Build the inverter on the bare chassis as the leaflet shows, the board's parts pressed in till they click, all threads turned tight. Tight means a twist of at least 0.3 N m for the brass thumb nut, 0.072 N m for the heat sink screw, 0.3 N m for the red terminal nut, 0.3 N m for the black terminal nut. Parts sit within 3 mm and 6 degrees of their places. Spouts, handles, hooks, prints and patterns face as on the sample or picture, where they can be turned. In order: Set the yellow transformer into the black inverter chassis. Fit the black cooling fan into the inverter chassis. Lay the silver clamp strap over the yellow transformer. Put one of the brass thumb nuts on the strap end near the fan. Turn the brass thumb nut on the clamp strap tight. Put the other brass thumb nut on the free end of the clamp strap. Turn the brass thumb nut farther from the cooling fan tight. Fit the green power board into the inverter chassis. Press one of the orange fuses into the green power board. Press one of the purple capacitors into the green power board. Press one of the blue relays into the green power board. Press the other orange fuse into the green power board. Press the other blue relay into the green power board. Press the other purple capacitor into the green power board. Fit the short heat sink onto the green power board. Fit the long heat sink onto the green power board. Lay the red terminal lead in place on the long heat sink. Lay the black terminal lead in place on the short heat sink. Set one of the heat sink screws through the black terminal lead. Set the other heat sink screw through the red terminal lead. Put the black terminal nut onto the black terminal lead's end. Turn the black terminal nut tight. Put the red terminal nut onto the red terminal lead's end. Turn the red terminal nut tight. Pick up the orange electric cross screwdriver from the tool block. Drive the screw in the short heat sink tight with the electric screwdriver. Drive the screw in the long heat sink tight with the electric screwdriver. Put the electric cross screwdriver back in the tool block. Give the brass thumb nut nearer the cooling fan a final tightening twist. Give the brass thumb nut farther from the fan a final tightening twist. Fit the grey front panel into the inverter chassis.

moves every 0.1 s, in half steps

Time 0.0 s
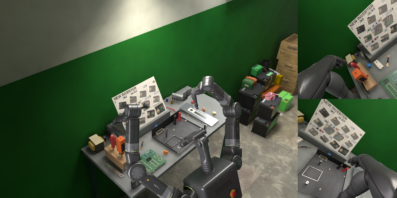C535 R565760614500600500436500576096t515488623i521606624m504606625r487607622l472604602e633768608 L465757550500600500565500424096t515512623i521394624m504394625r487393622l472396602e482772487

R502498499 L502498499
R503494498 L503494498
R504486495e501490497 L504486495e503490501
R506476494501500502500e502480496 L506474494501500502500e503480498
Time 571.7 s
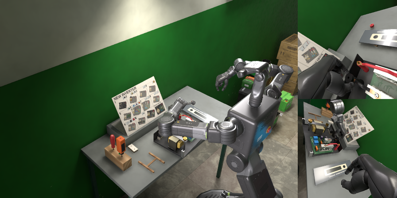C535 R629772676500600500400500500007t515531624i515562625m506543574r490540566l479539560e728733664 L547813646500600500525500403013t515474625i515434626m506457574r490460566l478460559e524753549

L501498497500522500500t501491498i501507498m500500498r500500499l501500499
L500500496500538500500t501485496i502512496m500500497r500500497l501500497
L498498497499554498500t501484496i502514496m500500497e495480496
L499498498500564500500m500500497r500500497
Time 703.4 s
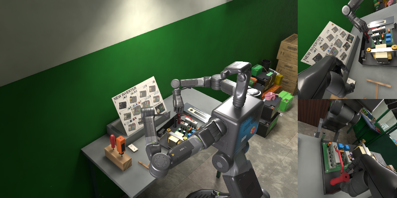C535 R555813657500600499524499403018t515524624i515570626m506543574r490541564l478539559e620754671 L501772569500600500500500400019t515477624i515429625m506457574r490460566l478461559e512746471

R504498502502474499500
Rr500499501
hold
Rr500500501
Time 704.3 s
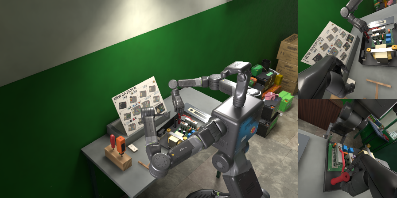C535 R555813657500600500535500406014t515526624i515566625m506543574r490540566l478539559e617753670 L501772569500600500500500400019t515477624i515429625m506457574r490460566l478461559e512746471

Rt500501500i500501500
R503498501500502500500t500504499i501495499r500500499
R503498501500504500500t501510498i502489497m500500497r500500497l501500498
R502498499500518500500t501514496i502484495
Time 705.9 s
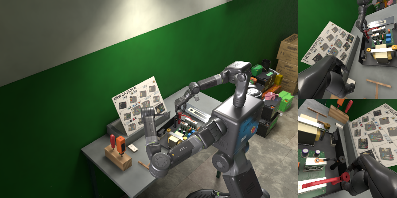C535 R555813658501600500402501480010t513528624i515564625m506544563r490542557l478541552e652746681 L501772569500600500500500400019t515477624i515429625m506457574r490460566l478461559e512745471

R502498496501550502500t504514496m500501499r500502499l500500499
R502498496501526502500
hold
hold
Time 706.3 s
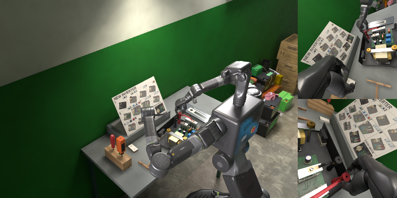C535 R555813658499600499400499503011t513529624i515564625m506545562r490543556l478542551e653748681 L501772569500600500500500400019t515477624i515429625m506457574r490460566l478461559e513745471

R502498499500500500500t506514496
hold
hold
hold
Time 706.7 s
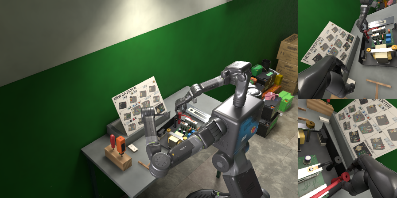C535 R555813658499600499400499504011t515529624i515564625m506545562r490543556l478541551e653748681 L501772569500600500500500400019t515477624i515429625m506457574r490460566l478461559e513745471

hold
R502498496502498499500t502507498i501492498
R501498494502496499500t499500500i500500501
R501498494502488499500t500499500i500501500
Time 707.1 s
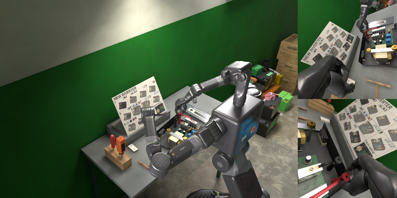C535 R555813657500600499400500501013t514527624i515565626m506545562r490543556l478541551e653748681 L501772569500600500500500400019t515477624i515429625m506457574r490460566l478461559e513745471

R502498496502478499500t501499500i500501500
R502498499502460499500t501498500i500502499e494480502
R501500502502442499500t501497500i500503500
R500498504500434500500t500498500
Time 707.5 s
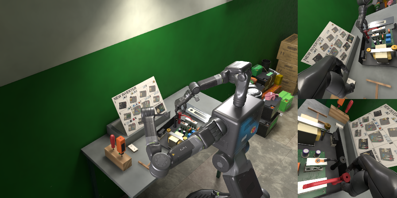C535 R555813657500600501405501468016t515525624i515567625m506545562r490543556l478541551e652745681 L501772569500600500500500400019t515477624i515429625m506457574r490460566l478461559e513745471

R501500502500428500500i500502500m500499504r500498504l500499503e478532495
R502498499498424501500i500502500m500498507r500499503e473552491
R503498498498416501500m500499508r500498507l501498506
R503498501500408500500m500500506l501499504
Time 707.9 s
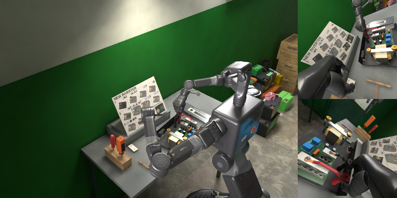C535 R555813657500600500438500421017t515524624i515570625m507543570r490541561l478540556e645754679 L501772569500600500500500400019t515477624i515429625m506457574r490460566l478461559e512746471

R502498499500400500500m500500504r500499505l501499504
R502500499500396500500r500499503
R502498499500404500500m500500502r500500502l500500502e408494468
R500496500501422502500
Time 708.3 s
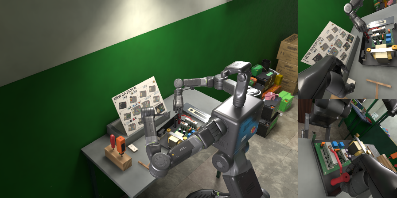C535 R555813657500600499505499400017t515524624i515570625m507543573r490540565l478539559e627756674 L501772569500600500500500400019t515477624i515429625m506457574r490460566l478461559e512745471

R503496501503448501500m500500502r500500501e448482481
R506500501502476499500
hold
hold
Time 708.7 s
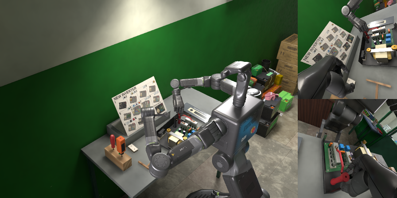C535 R555813657500600500522500402017t515524624i515570625m507543574r490540566l478539559e620753671 L501772569500600500500500400019t515477624i515429625m506457574r490460566l478461559e512745471

R503500501
hold
Ri500498500
Rt500504501i500495500
Ri500495500
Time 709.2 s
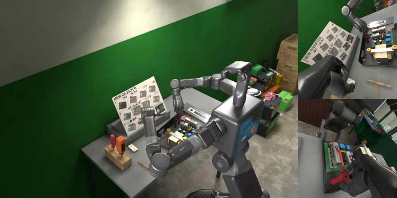C535 R555813657500600500522500402016t515525624i515568626m507543574r490540566l478539559e620753671 L501772569500600500500500400019t515477624i515429625m506457574r490460566l478461559e513745471

Rt500504500i500494500
Rt500500499i500494500
R503498501500502500500i500494500
R503498501500506500500t501507498i501495498m500501499
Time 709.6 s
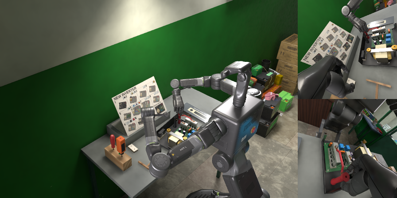C535 R555813657500600500520500402012t515526624i515563626m507543574r490540566l478539559e620753671 L501772569500600500500500400019t515477624i515429625m506457574r490460566l478461559e513745471

R503498501500520500500t501514497i502490496m500500497r500500497l501500498
R503498501500536500500t502519495i503485494
R503498501501562502500m500500497r500500497l501501497e557498525
R503498501501584502500t503516496m500500497r500500497
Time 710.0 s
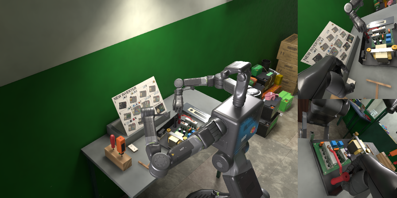C535 R555813657500600500494500400010t514528624i516563625m507543571r490540563l479540557e628754675 L501772569500600500500500400019t515477624i515429625m506457574r490460566l478461559e512745471

R504498500500594500500m500500497r500500497l501500498
R504498500498596501500m500500497r500500497l500500498e583492523
R504498500499594503500
R503498498501586502500t505516496m500500497r500501497l500500498e556468514
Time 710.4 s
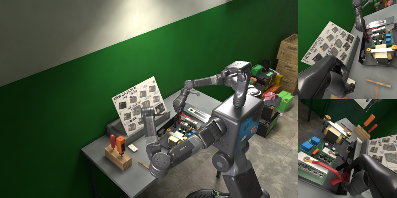C535 R555813658500600501426501433010t513529624i516563625m507544568r490540560l479540554e645752679 L501772569500600500500500400019t515477624i515429625m506457574r490460566l478461559e513745471

R503498498498578501500
R503498498498572501500m500500497r500501498l500501498e526460507
R503498498500568500500e517478504
R504498495500560500500m500501498r499501498e516514499
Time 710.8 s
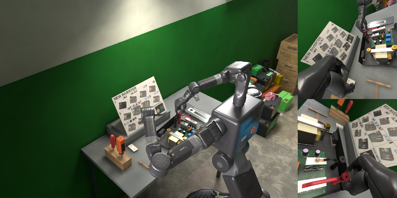C535 R555813658500600500403500474010t513529624i516563625m507544565r490541557l478541552e652745681 L501772569500600500500500400019t515477624i515429625m506457574r490460566l478461559e512746471

R502498496500554500500
R502498496501540502500t506516496m500501499r500501499l500501499
R502498496
R502498496502504499500
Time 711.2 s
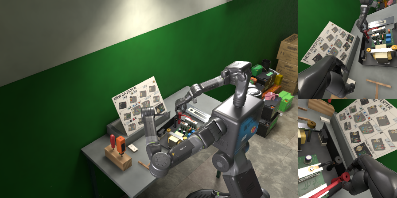C535 R555813658499600500400499502010t513529624i516564625m507545563r490542556l478542551e653749681 L501772569500600500500500400019t515477624i515429625m506457574r490460566l478461559e513745471

hold
hold
R502498499500500500500t507515496r499501500
hold
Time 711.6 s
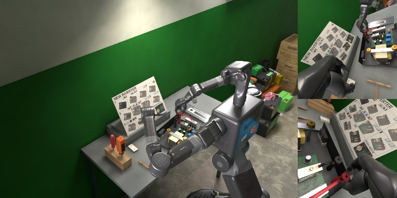C535 R555813658500600499400500503010t514529624i516563625m507545563r490543556l478542551e653749681 L501772569500600500500500400019t515477624i515429625m506457574r490460566l478461559e513745471

hold
hold
R502498496t505514496i501486496
R501498494502496499500t502506499i500494499
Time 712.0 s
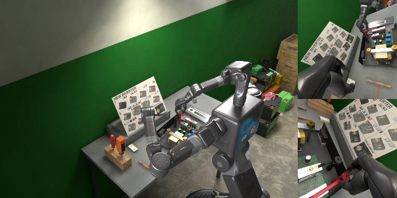C535 R555813658500600499400500503010t515529624i516564625m507545563r490543556l478542551e653749681 L501772569500600500500500400019t515477624i515429625m506457574r490460566l478461559e513745471

R501498494503488501500t500499500i501500500
R501498494501476502500i501501500
R503500498500458500500t500499500i501501500e491482501
R503500501502444499500t500498500i500502500
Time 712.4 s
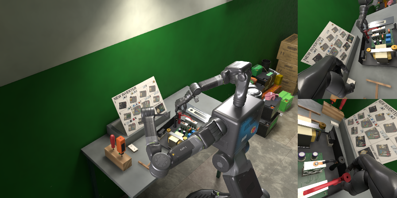C535 R555813657500600500402500480014t515527624i516566626m507545563r490543556l478542551e653747681 L501772569500600500500500400019t515477624i515429625m506457574r490460566l478461559e513745471

R502500503502436499500t500496500i500503500
R499500503500430500500e478530495
R500498500500422500500m500500502r500499501l500499501
R502498499500414500500m500499506r500500503l500500503
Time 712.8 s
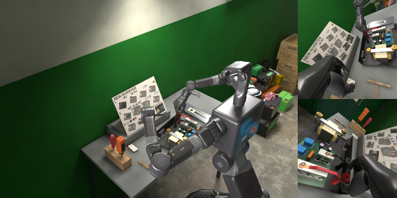C535 R555813657500600501426501432018t514523624i516569626m507545564r490542557l478541552e648751680 L501772569500600500500500400019t515477624i515429625m506457574r490460566l478461559e513745471

R502496499500402500500i499501500r500499504l500499504
R502498499500392500500m499500506l501498506
R502498499500388500500m499500505r501497504
R503500501500390500500t501500500m500499504r500498504l501500502e395496463
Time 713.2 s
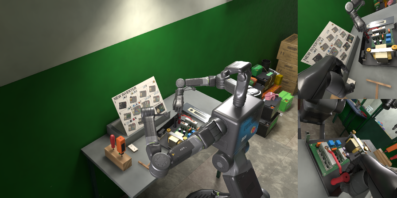C535 R555813657500600500486500401019t514523624i515570626m506544571r490541561l478540557e630755675 L501772569500600500500500400019t515477624i515429625m506457574r490460566l478461559e513745471

R503498501500410500500m500500502r500498503l500500502
R503496501502436499500m500500502r500500502
R504498502502466499500r500500502
R504498502502488499500l501499501
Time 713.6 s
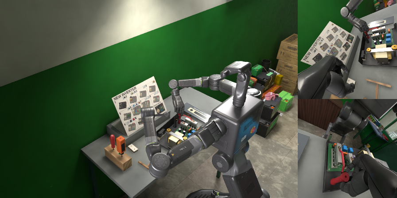C535 R555813657500600499535499406018t515523624i515570626m506543574r490539565l478539559e617754670 L501772569500600500500500400019t515477624i515429625m506457574r490460566l478461559e513745471

Rr500501501
Rr500501501
hold
hold
Rt500505500i500494500
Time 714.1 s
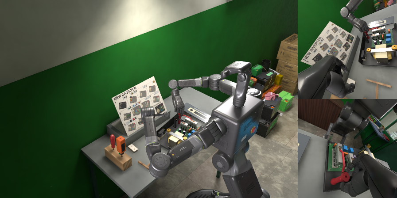C535 R555813657500600500535500406018t515523624i515570626m506543574r490540566l479539560e617753669 L501772569500600500500500400019t515477624i515429625m506457574r490460566l478461559e513745471

hold
R503500501t499505500i500493500
R503500501500502500500t500499500i501493500
R503500501500504500500t500504499i501493498
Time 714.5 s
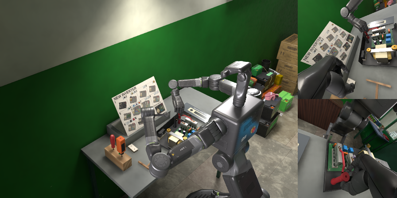C535 R555813657500600500535500406013t515526625i515565626m506543574r490540566l479539560e617754669 L501772569500600500500500400019t515477624i515429625m506457574r490460566l478461559e513745471

R503498501501508502500t501510497i501489496m500500497r500500497l500500498
R503498501501522502500t502517495i502485494l501500497
R503498501498542501500t502514497i502487496m500500497r500500497
R504498502498570501500t502515496i502486495m500500497r500500497l501501497e562500529
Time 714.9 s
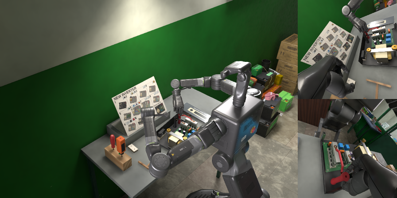C535 R555814657500600500512500401011t514528624i515563625m506544571r490540563l479539557e621755672 L501772569500600500500500400019t515477624i515429625m506457574r490460566l478461559e512745471

R506498501500592500500t503516496i503485495m500500497r500500497
R504498500500602500500m500500497r500500497l500500498
R504498500498604501500t504515496m500500497r500500497l500500498e596494527
R506498498498600501500
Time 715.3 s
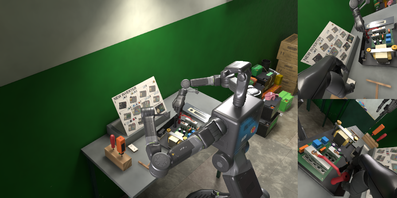C535 R555814658500600500449501414010t513528624i516563625m506544568r490540560l479539554e640754678 L501772569500600500500500400019t515477624i515429625m506457574r490460566l478461559e513745471

R505498497501592502500t505515496i501485495m500500497r500501497l500501498e567468516
R505498497501584502500
R505498497498574501500t506515496m500500497l500501498
R504498495498570501500
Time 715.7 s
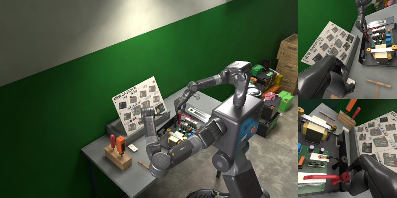C535 R555814658500600500406500466011t513528624i515563625m506544564r490541557l478541552e651748681 L501772569500600500500500400019t515477624i515429625m506457574r490460566l478461559e513745471

R504498495500564500500m500501498r499501499l500501499e517506501
R504498495500558500500
R504498495498544501500
Rt506515496r500502499
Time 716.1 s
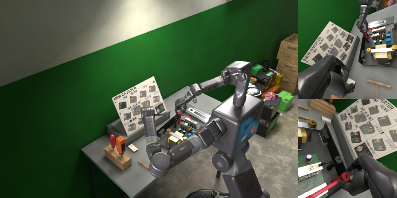C535 R555814658500600500400500502011t514528624i515564625m507545563r490542556l478541551e653749681 L501772569500600500500500400019t515477624i515429625m506457574r490460566l478461559e513745471

hold
hold
R502498499500500500500
hold
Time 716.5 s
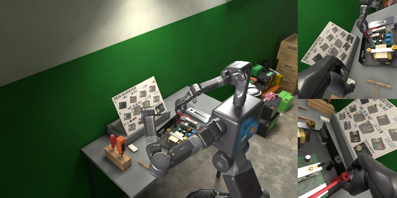C535 R555814658500600499400500503011t515528624i515563625m507545563r490543556l478541551e653750681 L501772569500600500500500400019t515477624i515429625m506457574r490460566l478461559e513745471

hold
hold
R502498499
hold
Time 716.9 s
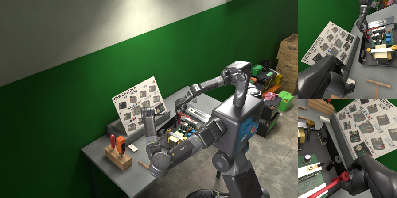C535 R555814659500600499400500502011t516528624i515563625m507545563r490543556l478541551e653750681 L501772569500600500500500400019t515477624i515429625m506457574r490460566l478461559e513745471

hold
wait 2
R503498493t502508498i501492498
R502498492500496500500t500501500i500500501
R502498492500488500500t500499500i500501500
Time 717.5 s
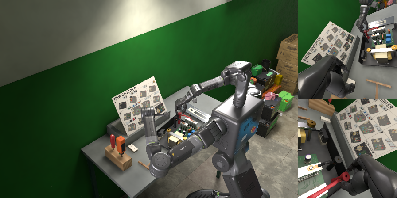C535 R555813658500600500400500500013t515527624i515565626m507545563r490543556l478541551e653750681 L501772569500600500500500400019t515477624i515429625m506457574r490460566l478461559e513745471

R502498492500478500500t501498500i500501499
R502498496502460499500t501498500i500501499e494482502
R503498501502442499500t501498500i500502500
R502498503500434500500t500498500
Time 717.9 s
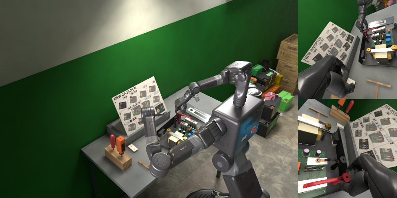C535 R555813657501600501405501467016t516525624i515567625m507545563r490543556l478541551e652747681 L501772569500600500500500400019t515477624i515429625m506457574r490460566l478461559e513745471

R501500502498428501500i500503500m500499504r500498504l500499502
R500498500498424501500m500498507l501498505e469540492
R502498499498416501500t499500500m500498507r500498507l500499504
R503500501500406500500m500500503r500500504
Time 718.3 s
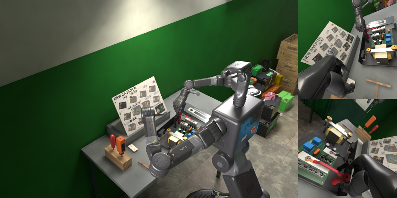C535 R555814657501600500433500426017t516524624i515570625m507543569r490541560l478540555e645754679 L501772569500600500500500400019t515477624i515429625m506457574r490460566l478461559e513745471

R500498500501398502500m500500502r500500504l500500502
R502498499501396502500m500500502r500500502
R502498499500404500500r500500502e408492468
R503496501500422500500m500500502r500500502l500500502
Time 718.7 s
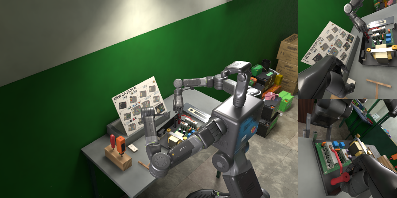C535 R555813657500600499507499400017t515524624i515570625m507542571r490541564l478540557e626755674 L501772569500600500500500400019t515477624i515429625m506457574r490460566l478461559e513745471

R503496501502448499500m500500502
R506500501502476499500r500499501
R504498502m500501502l501500501
hold
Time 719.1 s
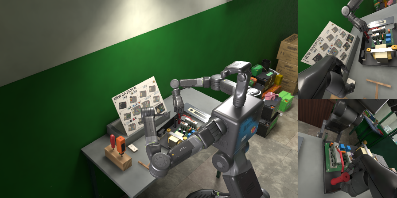C535 R555813657500600499524499403017t515524624i515570625m507543573r490540566l478540559e620755671 L501772569500600500500500400019t515477624i515429625m506457574r490460566l478461559e513745471

hold
Rt500504500i500496500
Rt500505500i500495500l500499500
Ri500495500
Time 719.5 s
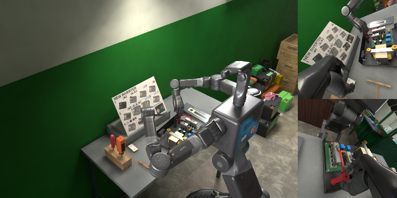C535 R555813657500600500523500403013t515527624i515566625m507543574r490540566l479539559e620754671 L501772569500600500500500400019t515477624i515429625m506457574r490460566l478461559e513745471

R503498501501502502500t500499500i500495500
R503498501501504502500t500499500i501495500
R504498500500508500500t500504499i500496499
R503500501500522500500t501511498i502491497m500500498r500501498l500501498
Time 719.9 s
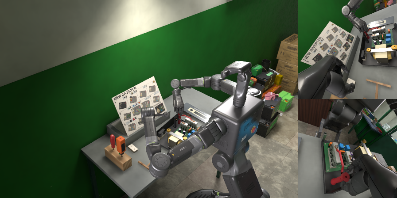C535 R555813657500600500518500402012t515527624i515564626m507543574r490540566l479539559e621755671 L501772569500600500500500400019t515477624i515429625m506457574r490460566l478461559e513745471

R503500501500540500500t501515496i502487495m500500497r500500497l501500497
R503498501500566500500m500500497r500500497l501501497e561502525
R503498501500586500500t502514496i502487496m500500497r500500497l501501498
R504498500498594501500t502515496i502486496m500500497r500500497l501501498e589496528
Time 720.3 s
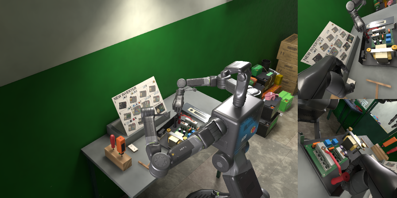C535 R555814658501600500467501406010t514528624i516564625m507543570r490540562l479540556e633755676 L501772569500600500500500400019t515477624i515429625m506457574r490460566l478461559e513745471

R504498500499596503500i502485495m500500497r500500497l500500498
R503498498501592502500t503515496m500500497r500500497l500500498
R503498498500590500500m500500497l500500498
R503498498498580501500m500500497r500501497l500501498e546474509
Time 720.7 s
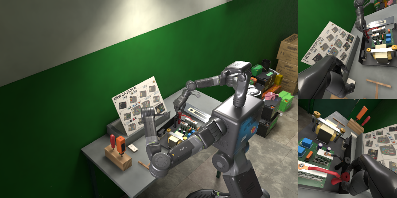C535 R555814658501600500415501447010t514529624i515564625m507544566r490540559l479540553e648753680 L501772569500600500500500400019t515477624i515429625m506457574r490460566l478461559e513745471

R503498498499574503500
R503498498501568502500t504515496m500501497l500501498e523498502
R502498496500560500500
R502498496500550500500r499501499l500501499
